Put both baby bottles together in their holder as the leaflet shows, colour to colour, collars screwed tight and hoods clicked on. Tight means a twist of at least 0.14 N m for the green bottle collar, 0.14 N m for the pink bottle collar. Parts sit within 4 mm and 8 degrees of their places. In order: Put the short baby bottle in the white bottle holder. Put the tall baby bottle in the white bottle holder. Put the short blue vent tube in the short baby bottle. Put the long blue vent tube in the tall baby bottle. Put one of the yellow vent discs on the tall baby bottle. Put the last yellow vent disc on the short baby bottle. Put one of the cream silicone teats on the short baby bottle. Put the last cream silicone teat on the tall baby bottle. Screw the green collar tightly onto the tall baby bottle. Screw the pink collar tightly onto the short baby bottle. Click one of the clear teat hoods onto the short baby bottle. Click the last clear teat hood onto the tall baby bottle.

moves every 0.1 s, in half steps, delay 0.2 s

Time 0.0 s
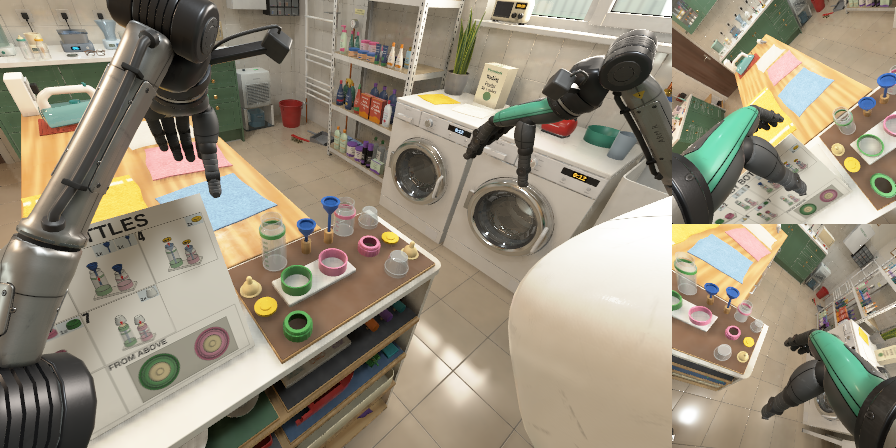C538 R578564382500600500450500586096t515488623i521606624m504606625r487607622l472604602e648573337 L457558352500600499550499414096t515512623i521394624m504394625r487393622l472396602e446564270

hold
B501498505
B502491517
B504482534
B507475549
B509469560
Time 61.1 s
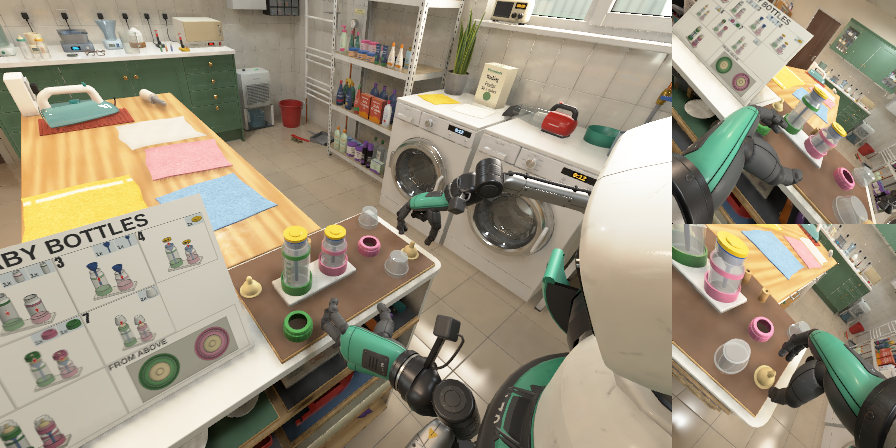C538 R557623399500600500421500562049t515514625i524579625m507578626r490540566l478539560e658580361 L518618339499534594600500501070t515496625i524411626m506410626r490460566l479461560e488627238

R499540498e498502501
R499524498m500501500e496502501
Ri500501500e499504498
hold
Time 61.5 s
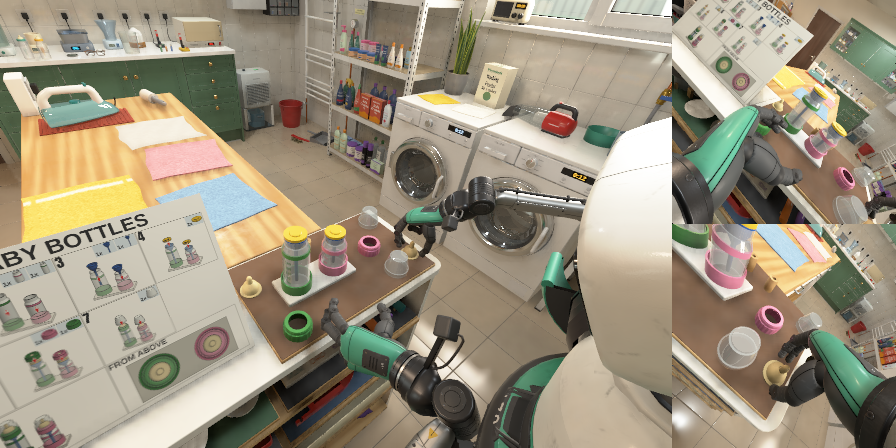C538 R557633399500600499421500562046t515517625i524577626m506577626r490540566l478539560e658580361 L518618339499535594600500501070t515496625i524411626m506410626r490460566l479461560e488628238

hold
Rt500503500i500497500m500497500
Rt500505500i500495500m500495500
Rt500505500i500495500m500495500
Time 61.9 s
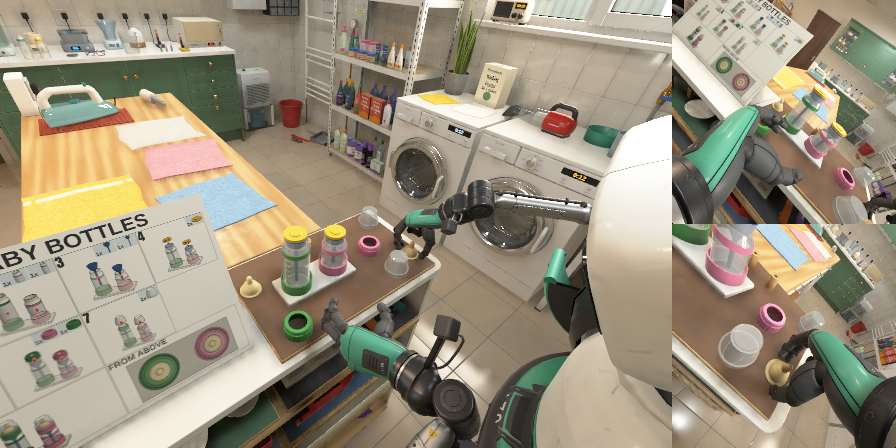C538 R557634399499600500421500562046t515516625i524578625m506578626r490540566l478539560e658581360 L518618339499534594600500501070t515496625i524411626m506410626r490460566l479461560e488627237

Rt500505500i500494500m500494500
Rt500505500i500495500m500494500
Rt500505500i500494500m500494500
R500496500t500500499i500497500m500499500
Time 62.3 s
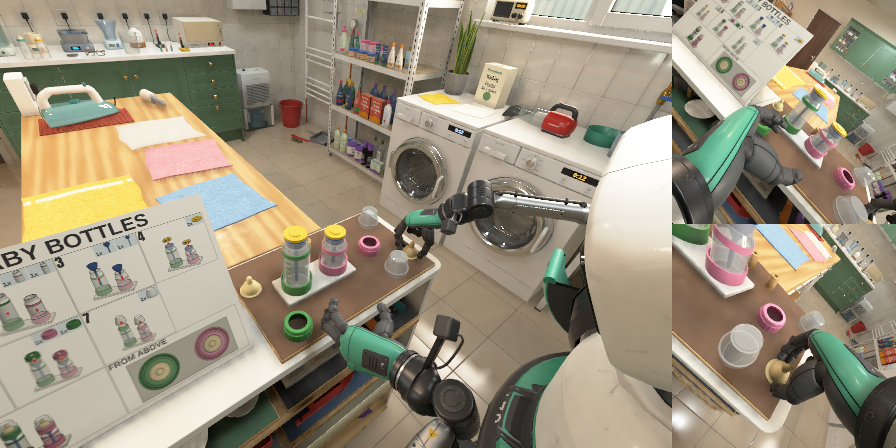C538 R557634399499600500421500562035t515522625i524571626m506572626r490540566l478539560e658581360 L518618339499535594600500501070t515496625i524411626m506410626r490460566l479461560e488627237

R500482500t501507498i499497499m500496498
R498460501t501513497i499496498m500494497r500500497l501500497
R488434496t501517496i499494498m500493497
R476416491m500492497r500500497
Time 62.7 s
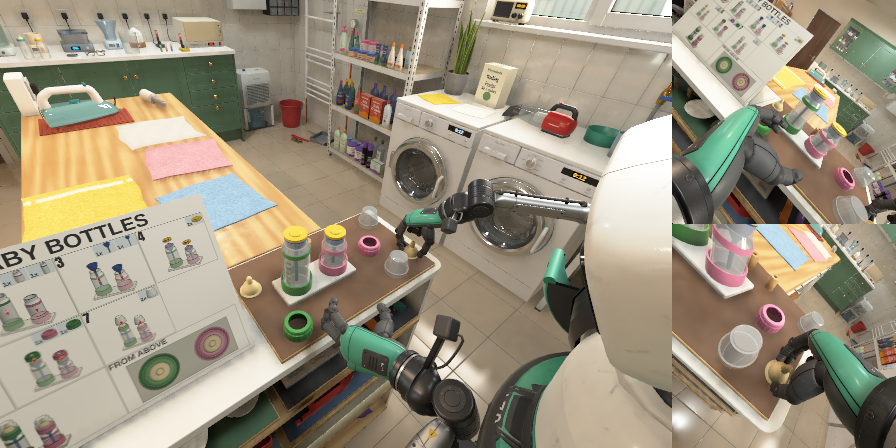C538 R557633399499600500421500562032t515522624i524568626m506570626r490540566l478539560e658581360 L518618339499534594600500501070t515496625i524411626m506410626r490460566l479461560e488627237

R452418484t501515497r500500497l501500498
R433428478l501500498
R420440474r500500497l500500498
R413448473r500500497l500500498
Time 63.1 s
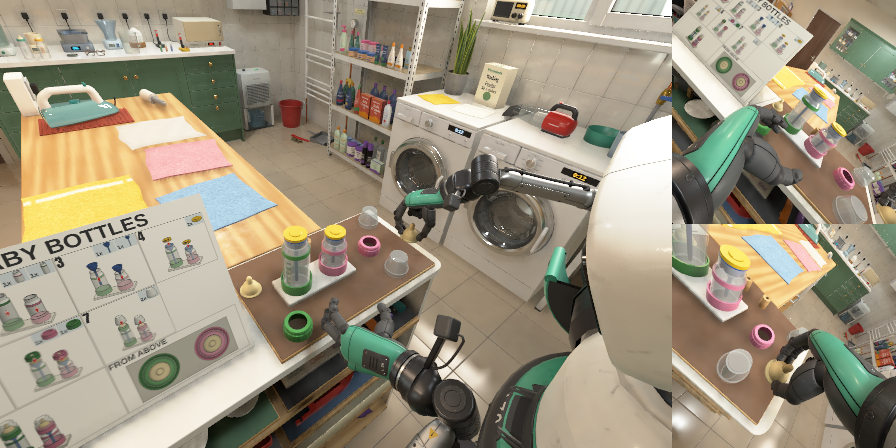C538 R552618398499600500421499562031t515524624i524568625m506570626r490540562l479539556e655578365 L518618339499534594600500501070t515496625i524411626m506410626r490460566l479461560e488627237

R410452471
R412452471m499491497r500501498l500501498
R412452471
R412454471
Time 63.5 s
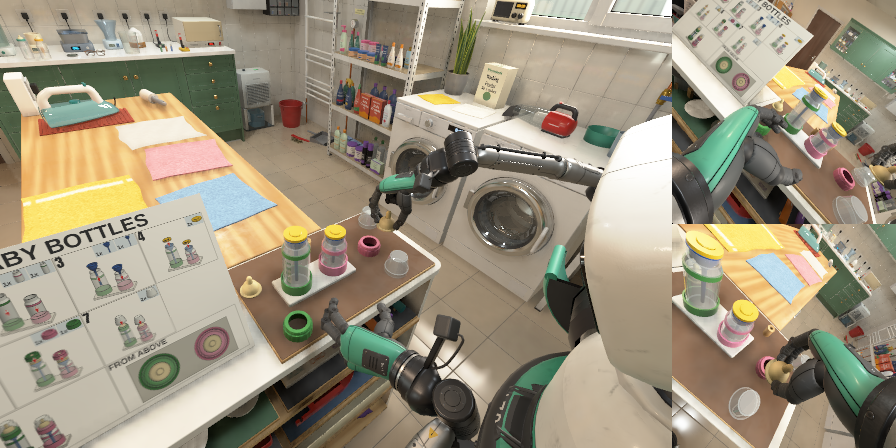C538 R534606392500600500421500562031t515524624i524568625m507571626r490540559l479539554e639567379 L518618339499534594600500501070t515496625i524411626m506410626r490460566l479461560e488627237

R412462471500498500500m500491497r500501499l500501499e408444523
R414476472e412452515
R440502480e439474508
R469524489r499501499l500501499e468496505
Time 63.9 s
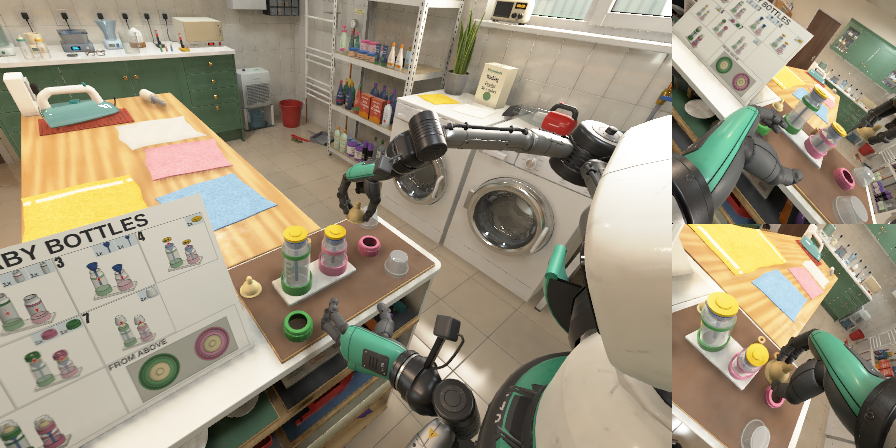C538 R516597386500600500421500562031t515524624i524568625m506570626r490541558l479541552e620555387 L518618339499534594600500501070t515496625i524411626m506410626r490460566l479461560e488627237

R490522497e494500502
R500508500499500503500e500502500
hold
hold
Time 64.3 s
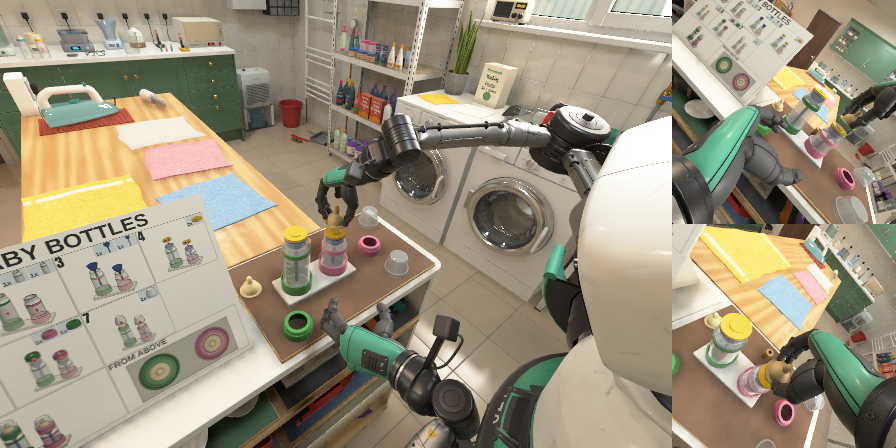C538 R507600383501600500421500561031t515524624i524568625m506570626r490542556l478542551e610552388 L518618339499534594600500501070t515496625i524411626m506410626r490460566l479461560e488627238

hold
R500500500
hold
R500506500
R502518499
